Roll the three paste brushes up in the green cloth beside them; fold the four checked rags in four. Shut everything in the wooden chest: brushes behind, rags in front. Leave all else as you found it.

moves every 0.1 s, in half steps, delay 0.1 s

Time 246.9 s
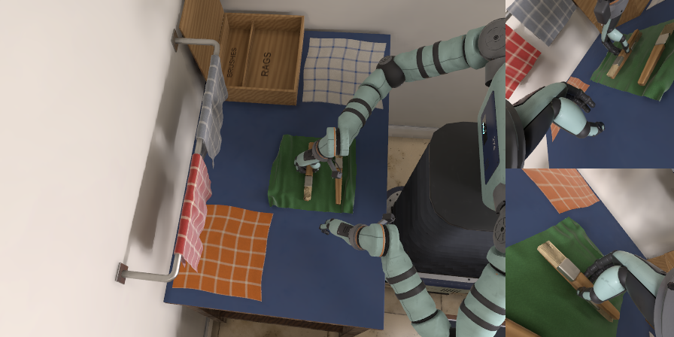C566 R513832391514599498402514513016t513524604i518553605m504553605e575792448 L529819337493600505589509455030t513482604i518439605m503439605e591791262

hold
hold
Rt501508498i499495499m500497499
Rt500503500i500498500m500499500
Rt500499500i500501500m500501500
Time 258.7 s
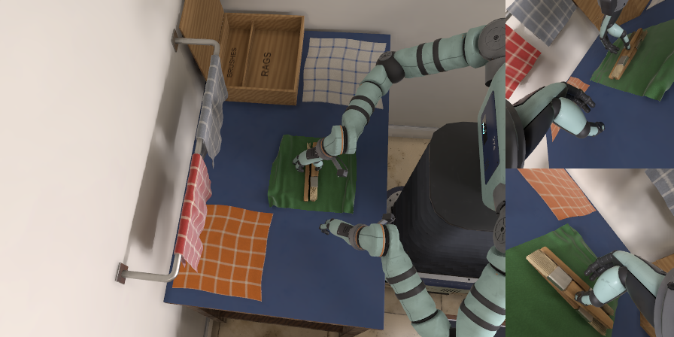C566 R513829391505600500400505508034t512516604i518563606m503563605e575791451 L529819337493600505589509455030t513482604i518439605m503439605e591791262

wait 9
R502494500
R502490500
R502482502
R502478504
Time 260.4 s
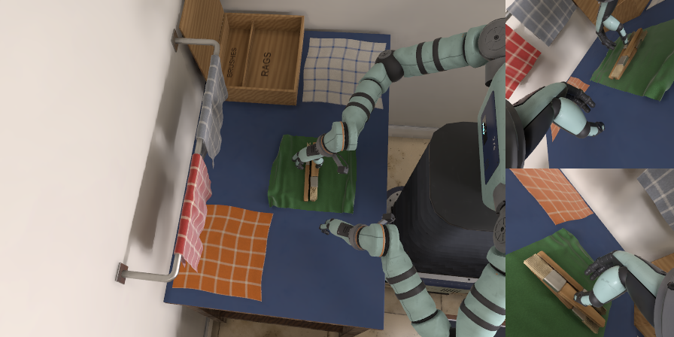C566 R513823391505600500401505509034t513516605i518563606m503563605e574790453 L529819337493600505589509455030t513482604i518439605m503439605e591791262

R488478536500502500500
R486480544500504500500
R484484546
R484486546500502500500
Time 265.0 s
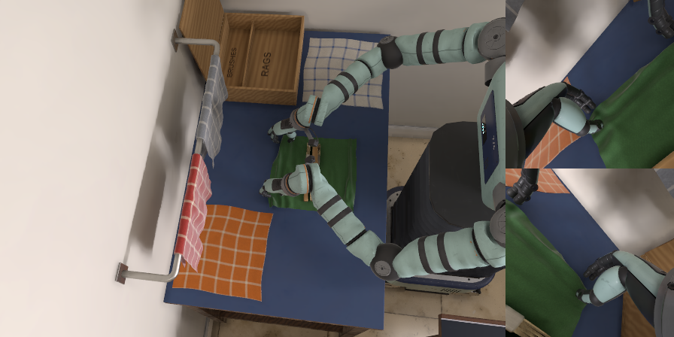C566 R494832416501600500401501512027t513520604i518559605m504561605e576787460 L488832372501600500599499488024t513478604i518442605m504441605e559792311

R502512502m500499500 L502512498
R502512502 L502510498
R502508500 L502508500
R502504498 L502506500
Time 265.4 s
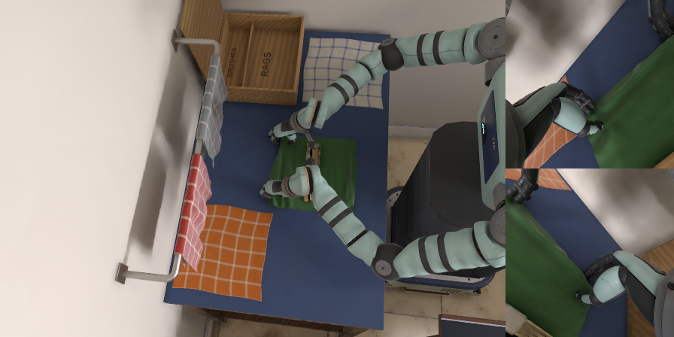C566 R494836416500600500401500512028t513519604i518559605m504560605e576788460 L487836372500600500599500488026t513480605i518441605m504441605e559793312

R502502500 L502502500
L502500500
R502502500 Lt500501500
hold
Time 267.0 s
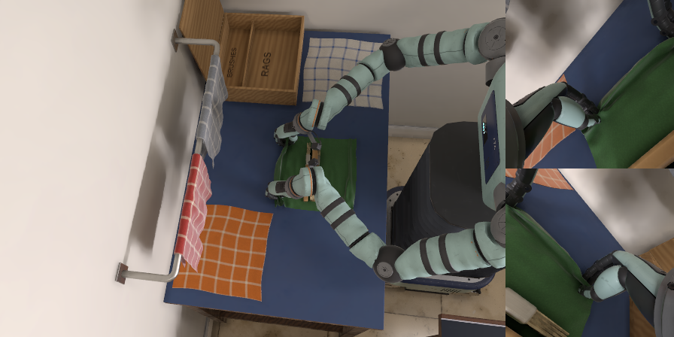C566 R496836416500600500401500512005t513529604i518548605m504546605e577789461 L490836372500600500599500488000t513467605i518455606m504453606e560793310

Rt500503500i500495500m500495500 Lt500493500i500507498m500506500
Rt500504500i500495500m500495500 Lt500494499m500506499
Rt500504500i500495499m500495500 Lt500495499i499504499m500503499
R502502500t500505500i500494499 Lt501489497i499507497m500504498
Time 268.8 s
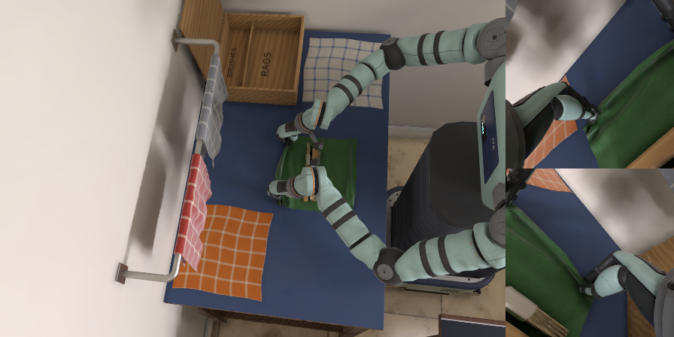C566 R497834416496600500401496512000t511531605i514541605m503539606e579790463 L491834371496600501599504488000t510459604i518461605m503460605e561794308

R514478498501500508500 L514478496501500508500m501506497
R514480498501500508500 L514480496501500508500
R514482498501500508500e504498512 L514482498501500508500
R514484498501500506500 L516482498501500508500t502504501i500497501m501499500
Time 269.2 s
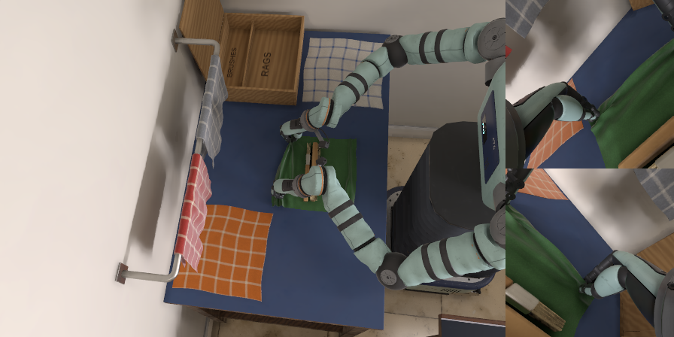C566 R499829416490599501401490512000t512531605i515541605m503539606e581790466 L493829371490599502599510488000t510459604i518461604m503459606e563796305

R510486499501500504500 L512486498
R506488499501500504500 L508490499500500502500t502504500i501498501m500499500
R504494499 L506494499500500502500t501503500
Li501499500
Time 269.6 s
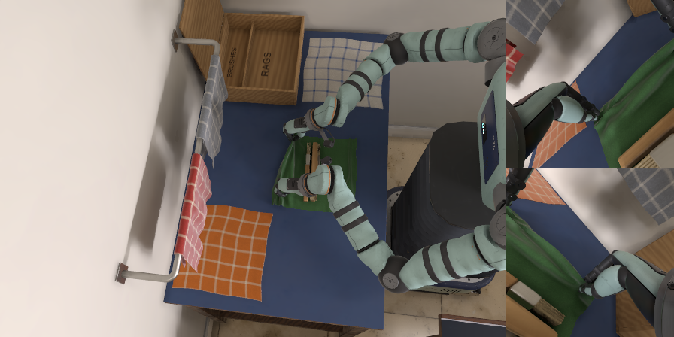C566 R501827416486599502402486512000t512531605i515541605m503539606e581791467 L495827371487599502598514488000t511462604i518458605m503458606e564797304

Lt501502500
Lt501500499i501500500
Lt501499499i500501500
L502496500t500498499
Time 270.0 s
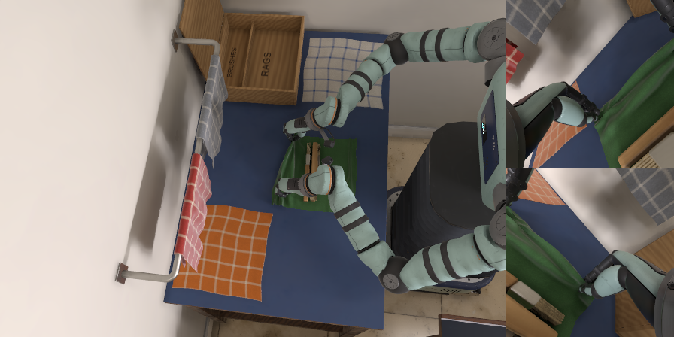C566 R501827415486599502402486512000t512531605i515541605m503539606e581791467 L495827371486599502598514488000t511462603i519458605m503458606e564797304

hold
R502496498 Lt501500500i499500500
Lt500501500i500499500
hold
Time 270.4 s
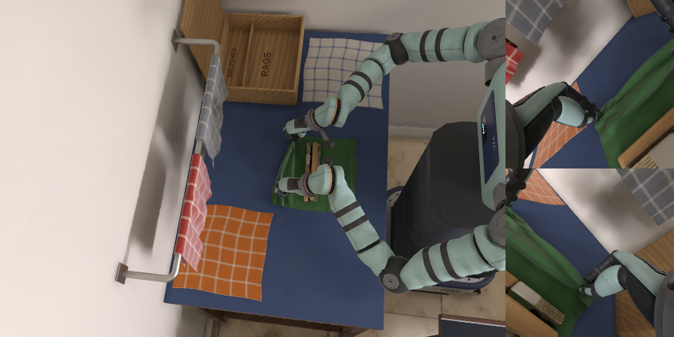C566 R501827415486599502402486512000t512531605i515541605m503539606e581791466 L495827371486599502598514488000t511462603i519459605m503458606e564797304

Li501500500
Lt500499500
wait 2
Lt500500499
Lt500501500i501498501m499499500
L500498500t500507501i501494502m499494501
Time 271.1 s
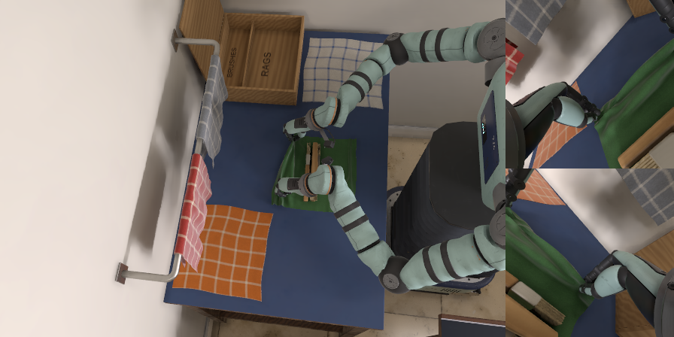C566 R501827415486599502402486512000t512531605i515541605m503539606e581791466 L495827371486599502598514488000t511462603i520459605m502458606e564797304

L498498500500500498500t500515501i501486502m500487501
L496500501499500494500t499518500i501483501m500485500
L496502501499500492500t500513500i499487499
L496502501499500492500i499490499m501494499
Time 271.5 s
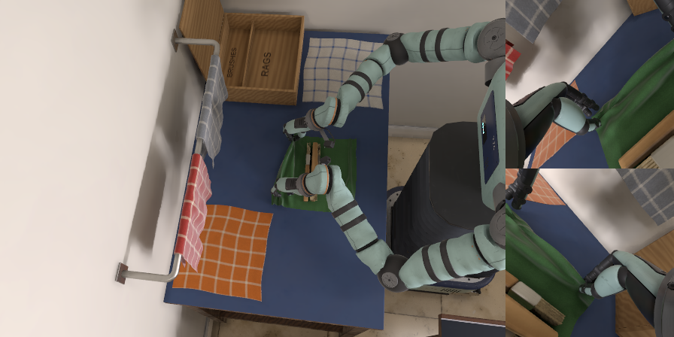C566 R501827415486599502402486512000t512531605i515541605m503539606e581791466 L494828371490600501599510488022t510478604i521444607m502443606e563796305

L494502501499500492500i498497499
L494502501499500494500t501501501
L498504500499500494500i499501499
L498506500499500494500t501499500
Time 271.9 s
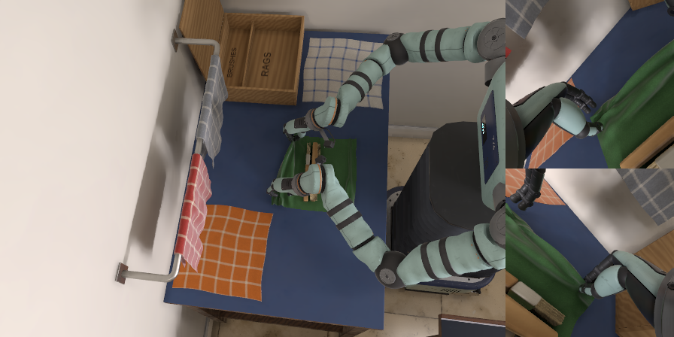C566 R501827415486599502402486512000t512531605i515541605m503539606e581791466 L493829371496600501599504488027t511481604i519441606m503441605e561794307

L498506500499500496500t501499500
L500508498499500496500t501499500i499501500m500501500
L500508500499500496500
L500508500
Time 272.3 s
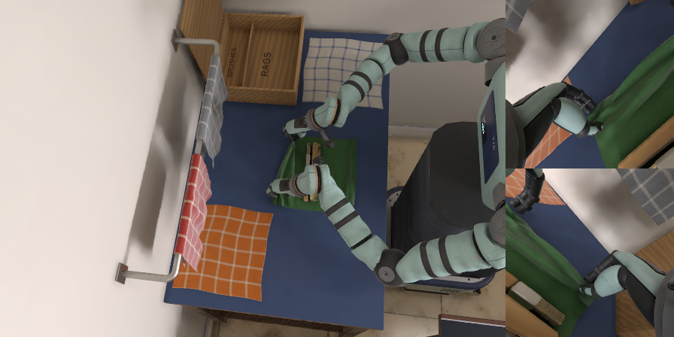C566 R501827415486599502402486512000t512531605i515541605m503539606e581791466 L492832371499600500599501488026t512480604i518442606m503442605e561794308

L502508500500500498500
L502510500
L502510500
L502510500
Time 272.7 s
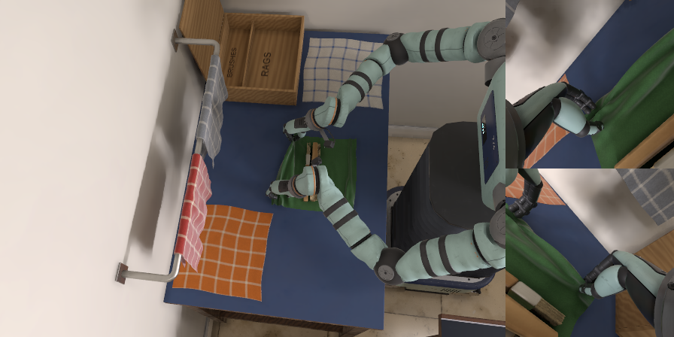C566 R501827415486599502402486512000t512531605i515541605m503539606e581791466 L492835371501600500599500488025t512480604i518442606m503442605e561795309

L502508500
L502506500
hold
hold
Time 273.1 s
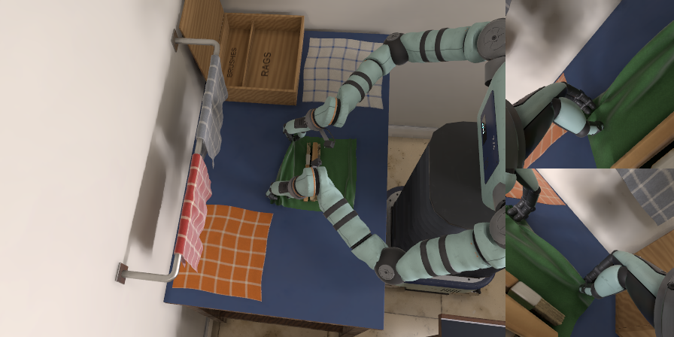C566 R501827415486599502402486512000t512531605i515541605m503539606e581791466 L492836371500600500599500488025t512480604i518442606m503442605e561795309

hold
Li500499500
Lm501499500
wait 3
L504500498t501497500i500503500m500502500
Lt501495500i500505500m500505500
L504500499i500506500
L506500499t500496500i500506500m499505500
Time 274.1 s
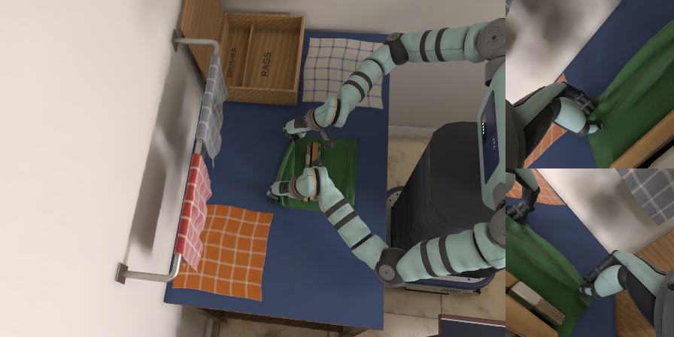C566 R501827415486599502402486512000t512531605i515541605m503539606e581791466 L492836371500600500599500488018t513476604i518446606m504445605e562795309

Lt500496500i500506500m499505500
Lt500496500i500506500m500505500
L506500497t500496500i500506500m500505500
Lt500495500i500507500m500505500
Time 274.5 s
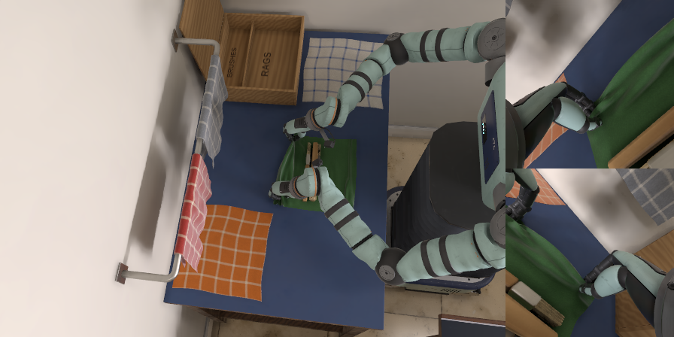C566 R501827415486599502402486512000t512531605i515541605m503539606e581791466 L493836371500600500599500488008t513472605i518452606m503451605e562795309

Lt500495500i500507499m500505500
L506500499t500495500i500508498m500505500
Lt500495500m500505500
Lt500494500m500505500
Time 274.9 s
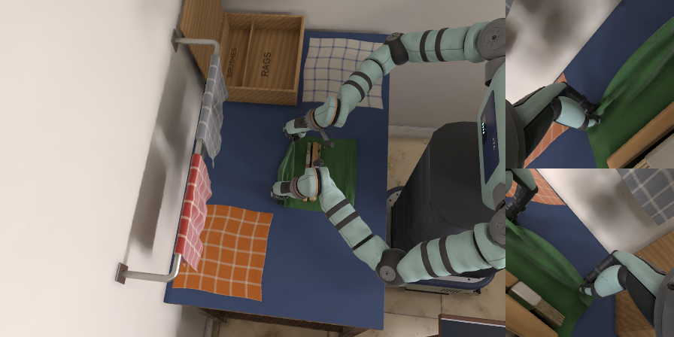C566 R501827415486599502402486512000t512531605i515541605m503539606e581791466 L493836371500600500599500488000t513469605i518457606m503457606e562796309

Li500502500m500505500
Lt500493498i499506498m500503499
L502502498t501487496i499510496m501504498
Lt501485494i498511495m501505497
hold
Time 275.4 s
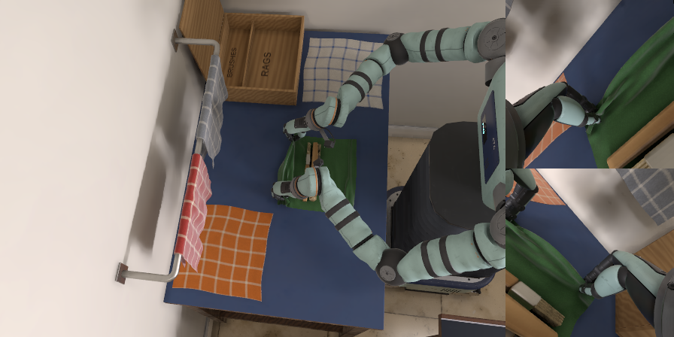C566 R501827415486599502402486512000t512531605i515541605m503539606e581791466 L493836371500600500599500488000t513468606i519458606m503459606e562796309

Lt501485495
hold
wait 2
L504498498500500502500
L504492498501500504500t502482494i500513495m500506497
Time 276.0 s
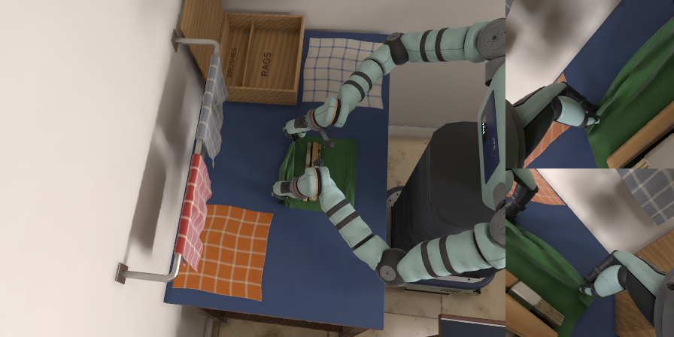C566 R501827415486599502402486512000t512531605i515541605m503539606e581791466 L493836371500600500599500488000t512468606i516457605m504459606e562796308

R504498499t503518494i502489496m501495497 L506484499501500506500t502482493i500514494e499496492
L508476499501500508500
R508496499500500502500 L512474496501500510500
R510496497 L516476496501500510500
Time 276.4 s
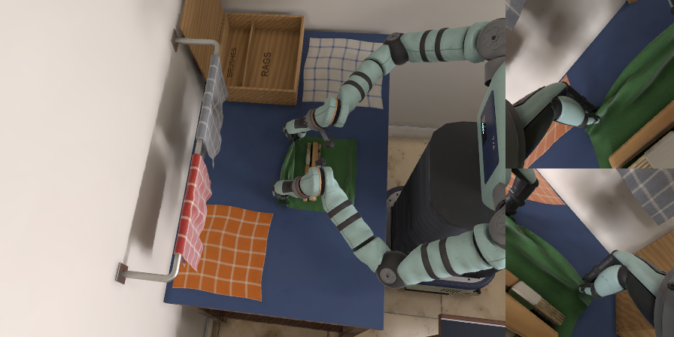C566 R501827415486599502402486512000t513531605i518541605m504540606e582791467 L494833371495600501599505488000t512468605i517458605m503460606e563796306

R510496499501500504500m500493497 L518476498501500510500t502481493
R512496498501500506500 L520478497502500512500
R516494498501500506500 L522480497502500514500
R520492497501500506500m502495497 L524482497502500512500
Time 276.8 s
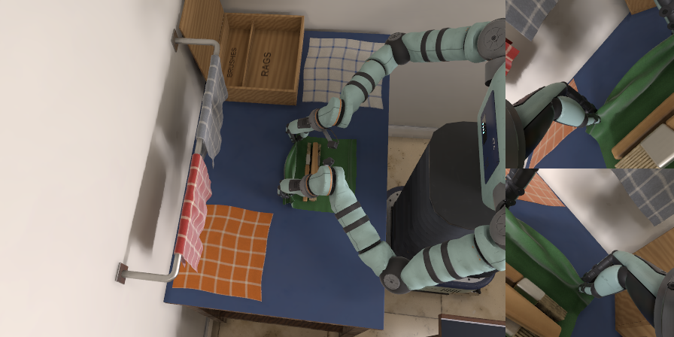C566 R504827415482598502402482512000t513531605i519540605m502538606e584792468 L498828370485599502598515488000t512468605i517458605m503460606e566798302

R522492497501500508500 L524484497502500512500
R524492497501500510500 L526488497502500512500
R526492497502500512500 L528490496502500512500
R526494497502500512500 L528492496502500514500e516510484
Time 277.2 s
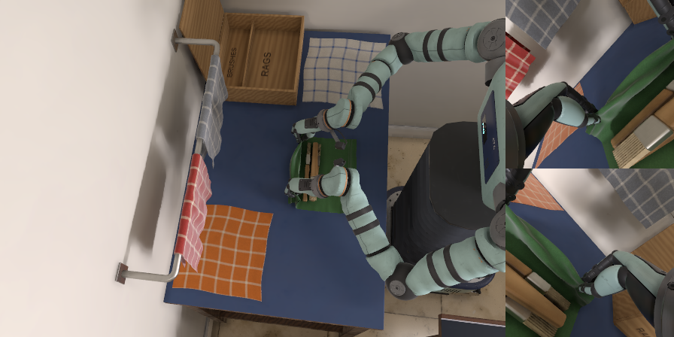C566 R508826414476597503404476512000t513531605i519540605m503539606e588795470 L503826370477597503597523488000t512468605i517458605m503460606e570801299

R528496496502500512500 L528496494502500514500e516510484
R528500496502500512500 L528502496502500512500e518512486
R526504497502500512500 L528506496502500512500e521512487
R526506495502500514500 L528506496502498512500e521512487
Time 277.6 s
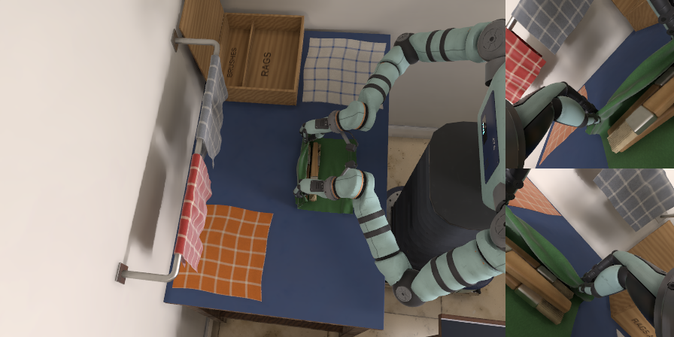C566 R513826414467594504406467511000t513531605i519540605m503539606e593798471 L508826369467594505594533488000t512468605i517458605m503460606e574804296

R524508495502500512500 L526508497502498512500
R520508497501500510500 L522510497501500510500
R516506498501500508500 L516506498501500508500
R512504498 L512504498
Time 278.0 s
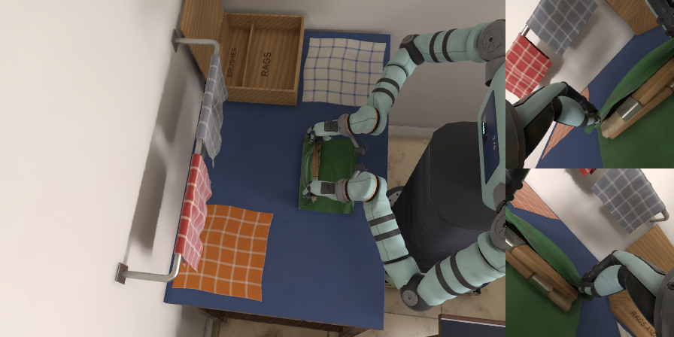C566 R517828413459591505409459511000t513531605i519540605m503539606e597801472 L513828369460591505591541489000t512468605i517458605m503460606e578806294

L506502499500500502500
hold
hold
hold
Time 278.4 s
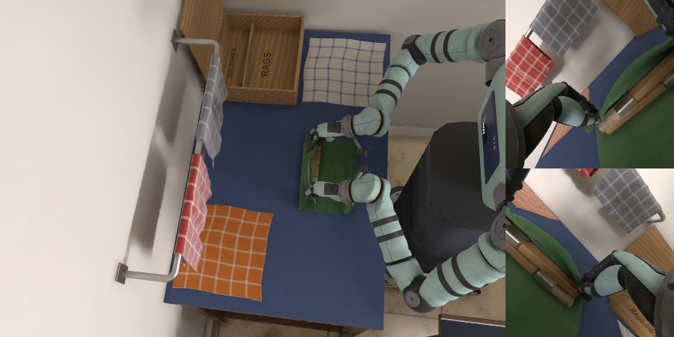C566 R518828413458591505410458511000t513531605i519540605m503539606e598801472 L514828369458591505590542489000t512468605i517458605m503460606e579807294

hold
hold
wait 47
R504498499 L504496499
R506498499 L506498499
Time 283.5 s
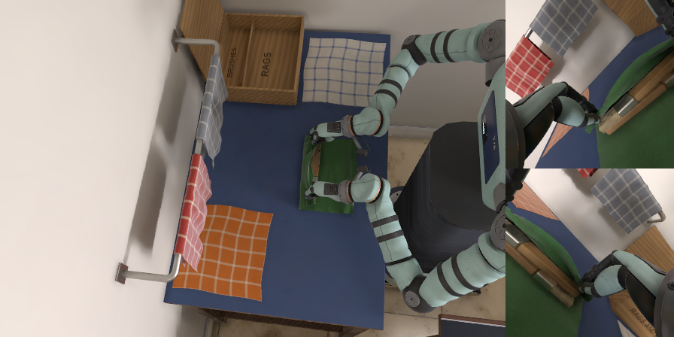C566 R518828413458591505410458511000t513531605i519540605m503539606e598801472 L514828369458591505590542489000t512468605i517458605m503460606e579807294

R508498499e498498502 L508498499
R512498498e500498502 L512496498
R514498498e504502501 L512498498
R514498498e506502499 L514498498
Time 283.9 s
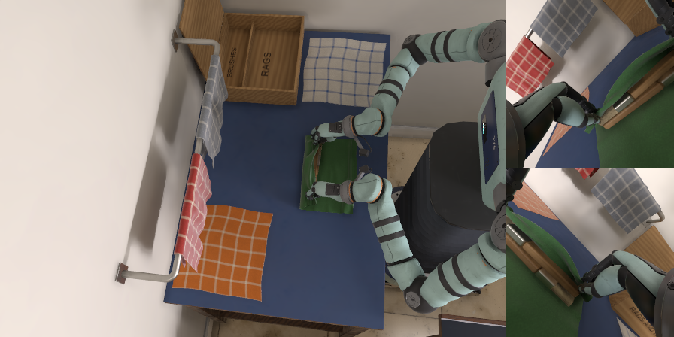C566 R520828413458591505410458511000t513531605i519540605m503539606e598801473 L516828368458591505590542489000t512468605i517458605m503460606e580807293

R514498498e506504499 L514498498
R512498498e504504499 L512498496
R510498499e502502500 L508498499
L506496499
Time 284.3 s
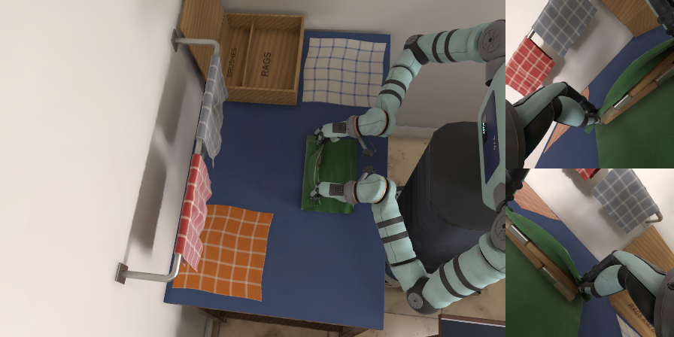C566 R522829413458591505410458511000t513531605i519540605m503539606e600802473 L518829368458591505590542489000t512468605i517458605m503460606e582808293

R504498498
hold
L502498500
hold
